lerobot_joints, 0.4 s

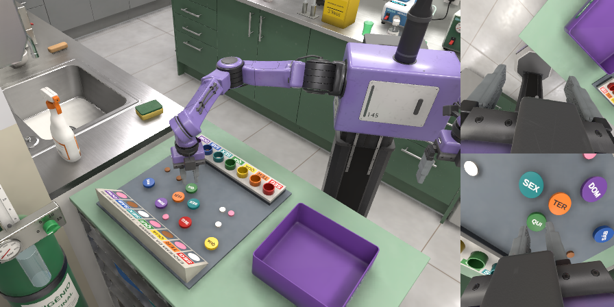R joints 122 104 61 95 -59 -114 7, 367 -604 964, -1 0 -100, 40 -92 -1, 27. L joints 155 2 37 82 12 -95 65, 487 44 1206, 0 0 -100, 0 -100 0, 94. Torso joints 781. Base. Camera 1191 -340 1845, -73 -12 -67, -17 98 1
{"right_j1.pos": 121.6, "right_j2.pos": 103.6, "right_j3.pos": 61.0, "right_j4.pos": 94.8, "right_j5.pos": -59.3, "right_j6.pos": -114.0, "right_j7.pos": 6.9, "right_grip.pos": 29, "left_j1.pos": 155.0, "left_j2.pos": 1.8, "left_j3.pos": 36.8, "left_j4.pos": 81.7, "left_j5.pos": 12.2, "left_j6.pos": -94.7, "left_j7.pos": 65.2, "left_grip.pos": 100, "t1.pos": 780.6, "forward.pos": 0.0, "left.pos": 0.0, "turn_left.pos": 0.0}

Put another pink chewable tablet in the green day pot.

{"right_j1.pos": 118.7, "right_j2.pos": 86.4, "right_j3.pos": 55.2, "right_j4.pos": 75.3, "right_j5.pos": -55.4, "right_j6.pos": -101.9, "right_j7.pos": 16.9, "right_grip.pos": 29, "left_j1.pos": 155.0, "left_j2.pos": 1.8, "left_j3.pos": 36.8, "left_j4.pos": 81.7, "left_j5.pos": 12.2, "left_j6.pos": -94.8, "left_j7.pos": 65.2, "left_grip.pos": 100, "t1.pos": 780.6, "forward.pos": 0.2, "left.pos": 0.0, "turn_left.pos": 0.0}
